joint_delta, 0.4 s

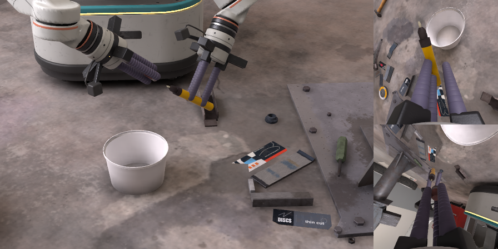R joints 89 16 59 69 -2 -58 19, 619 97 255, -26 72 -64, 4 -66 -75, 17. L joints 114 32 14 113 -40 24 -64, 590 193 178, 50 -41 -76, -81 -52 -25, 27. Torso joints 163. Camera 1796 114 888, -84 4 -54, 5 100 0

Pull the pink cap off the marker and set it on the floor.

R614398343660321718650483 L466383479360653313623473 T503
